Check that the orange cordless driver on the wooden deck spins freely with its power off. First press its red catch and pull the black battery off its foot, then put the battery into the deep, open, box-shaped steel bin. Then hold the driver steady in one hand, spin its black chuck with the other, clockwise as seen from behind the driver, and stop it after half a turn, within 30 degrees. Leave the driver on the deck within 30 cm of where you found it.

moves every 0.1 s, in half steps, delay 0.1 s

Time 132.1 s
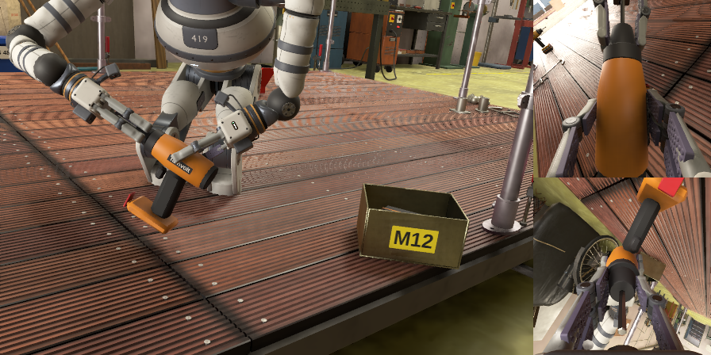C519 R442567506586544476502545589047e355534576 L465576500417551480503540591060e520479510

hold
hold
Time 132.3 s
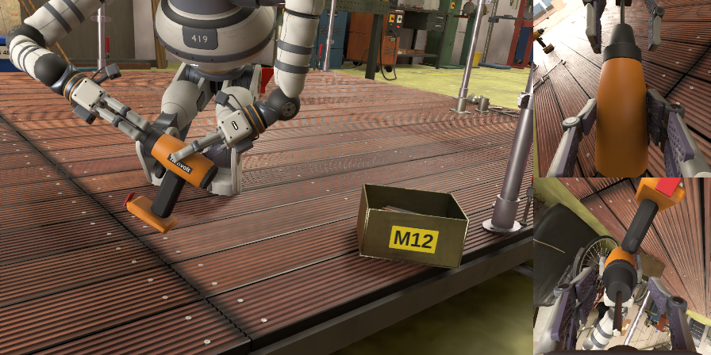C519 R442566506586544476501545589072e355534576 L465576500416551480503540592060e520480510

hold
R498498500
R496496501
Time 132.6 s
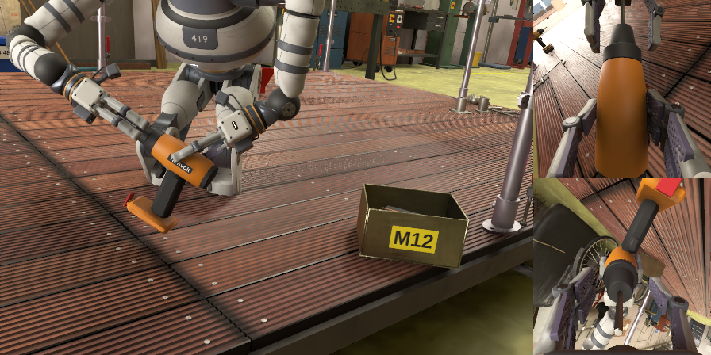C519 R442566506586545476501545589072e355534576 L465576500417551480503540592060e520480510

R480488505e482482506
R458478512e467468516
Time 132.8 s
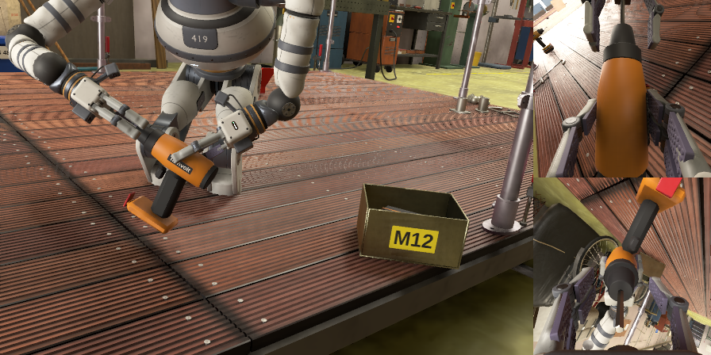C519 R442566507586545476501545589072e355534576 L465577500417551480503540592060e520480510

R431464520e449450528 L500494500500500502500
R411452527e440436540 L496496501
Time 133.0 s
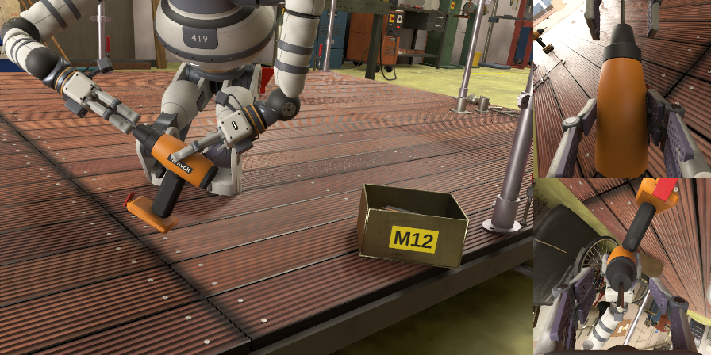C519 R436563508586545476502545589072e351531578 L465576500416551480503540592060e520480510

R411448525e445432540 L475500500498506493500
R436454517e464446528 L444506500495514478500
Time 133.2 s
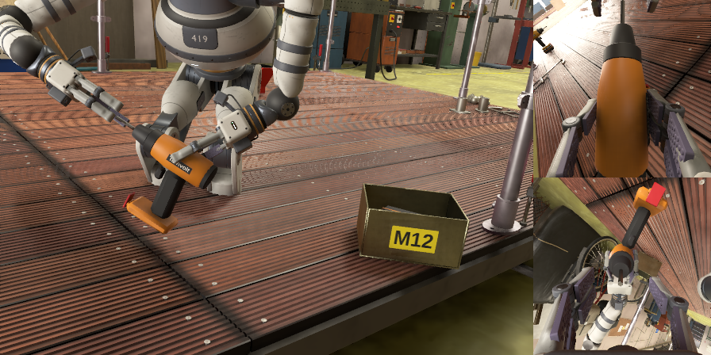C519 R424556511586545475502545589072e342520584 L463577500418553481506540591060e517479510

R454464509e477460517 L420508498494520467500
R465468508e482464512 L411510502493522463500
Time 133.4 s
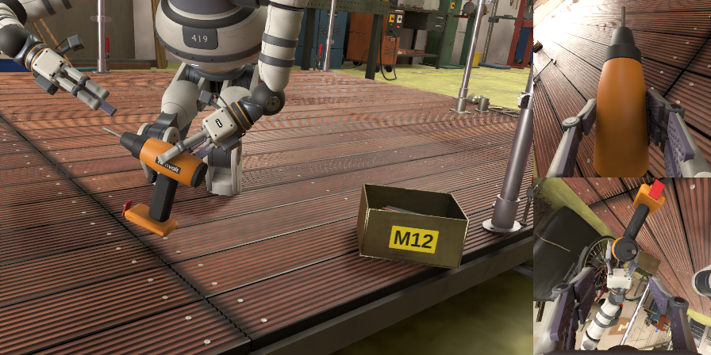C519 R420553512586545476502545589072e341518585 L457578500422561484514541590060e513477510

R471474507e485470511 L417514502494522467500
R478482505 L434516500494518474500
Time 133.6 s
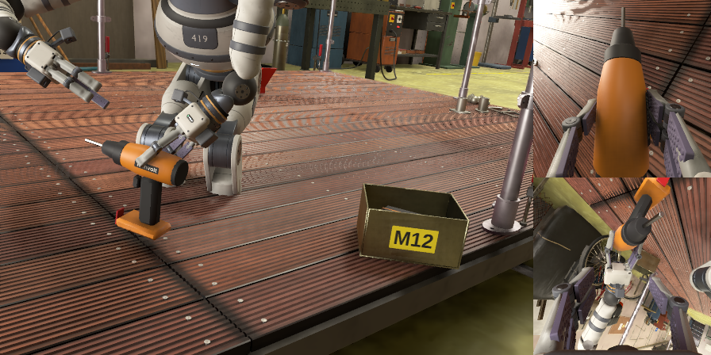C519 R416550513586545476501545589072e338512587 L445581500433573490530540587060e495472513

R487488503 L455522499496512483500
L480524499498504493500
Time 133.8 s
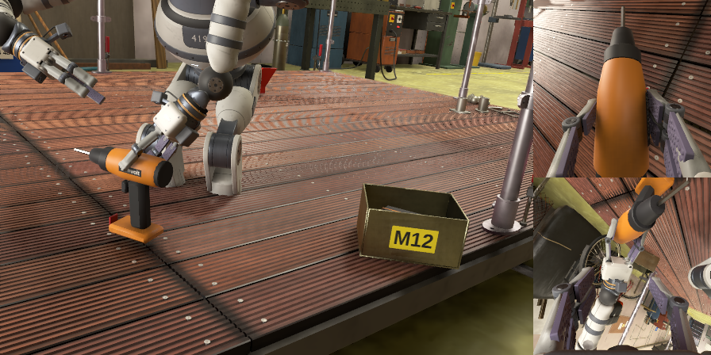C519 R414548513586545476502545589072e337511588 L440584500438578492538538584060e489473515

L498520500
L504512499
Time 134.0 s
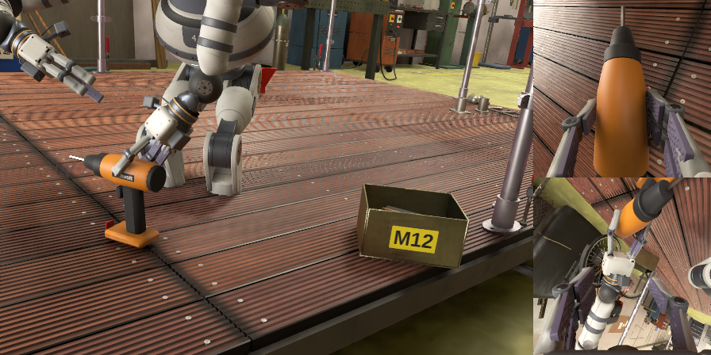C519 R414548514586545476501545589072e337511588 L439586500438578492538538584060e488476515

hold
L502502500
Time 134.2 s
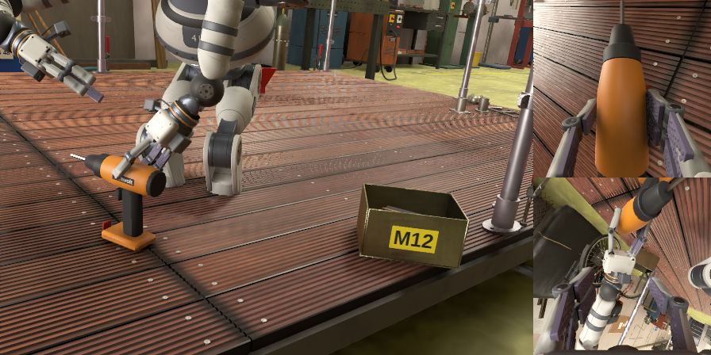C519 R414548514586545476501545589072e337511588 L439587500438578492538539584060e488476515

hold
L502502500
hold
L502502500500500498536
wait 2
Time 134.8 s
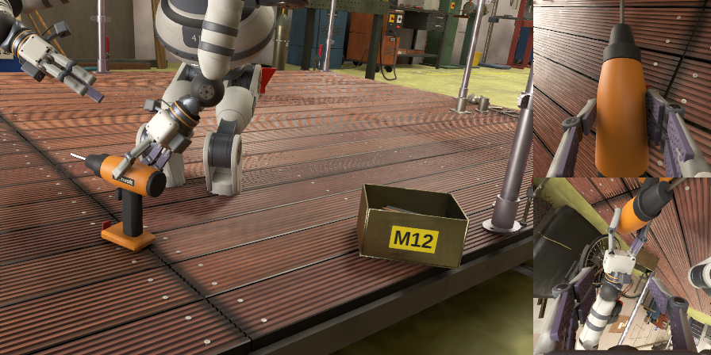C519 R414548514586545476501545589072e337511588 L439587500438578492538539584060e488476515

hold
hold
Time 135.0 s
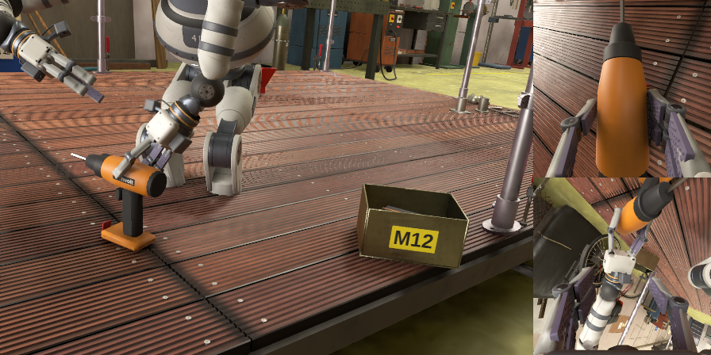C519 R414548514586545476501545589072e337511588 L439587500438578492538539584070e488476515

hold
L502498500
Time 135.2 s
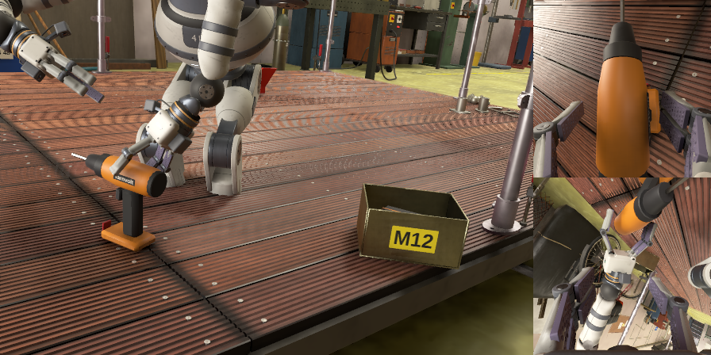C519 R414548514586545476501545589072e337511588 L439587500438578492538539584097e488476515

L504496501
L512484501
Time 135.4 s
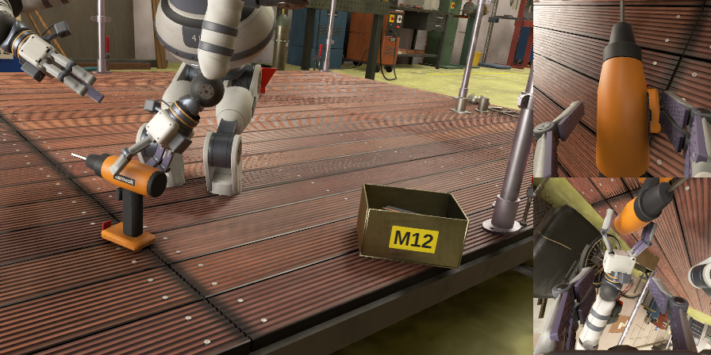C519 R414548514586545476501545589072e337511588 L440587500439578492538538584097e488476515

L526466503
L542444505
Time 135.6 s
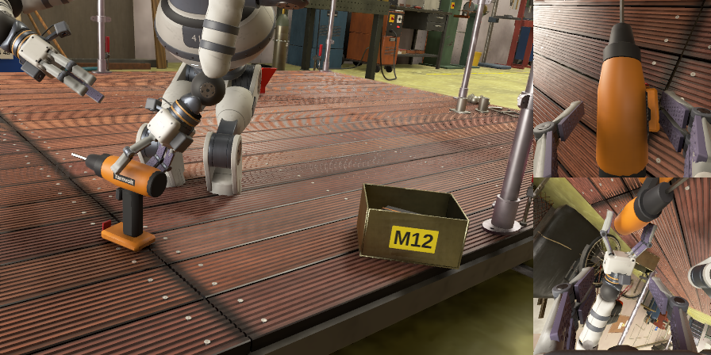C519 R414548514586545476501545589072e337511588 L440586500439579492538538584097e488475515

L556428508
L554430508
